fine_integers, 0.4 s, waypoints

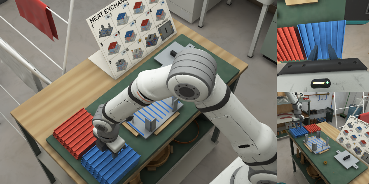R 485 254 938, 1 0 -100, -100 -8 -1, 31. Base. Camera -12 539 2047, 46 -38 -80, -65 -76 -1
48550,25406,93778,-23083,21213,-53,3149,0,0,0

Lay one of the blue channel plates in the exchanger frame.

48504,25495,90896,-23100,21195,-53,3149,15,0,0
